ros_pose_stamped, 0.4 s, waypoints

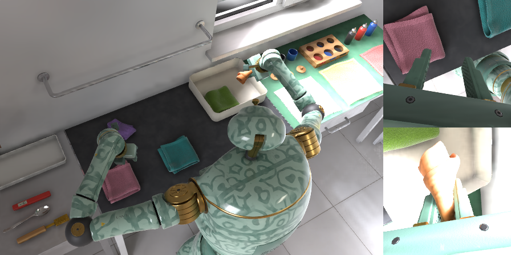R 580 -395 156, 49 5 -87, 87 3 49, 17. L 390 302 207, 14 -27 -95, -54 -83 15, 45. Base. Camera -288 493 1451, 46 -32 -83, -49 -87 6
right_pose: {position: {x: 0.5795, y: -0.3946, z: 0.1563}, orientation: {x: 0.670, y: 0.697, z: 0.195, w: 0.165}}
right_gripper: {position: 0.0168}
left_pose: {position: {x: 0.3905, y: 0.3020, z: 0.2071}, orientation: {x: 0.950, y: -0.272, z: 0.104, w: 0.110}}
left_gripper: {position: 0.0450}
base: {forward: 0.0000, left: 0.0000, turn_left: 0.000}

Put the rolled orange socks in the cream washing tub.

right_pose: {position: {x: 0.5899, y: -0.4050, z: 0.0891}, orientation: {x: 0.671, y: 0.694, z: 0.197, w: 0.170}}
right_gripper: {position: 0.0151}
left_pose: {position: {x: 0.3906, y: 0.3023, z: 0.2069}, orientation: {x: 0.950, y: -0.272, z: 0.104, w: 0.110}}
base: {forward: 0.0000, left: -0.0002, turn_left: 0.000}
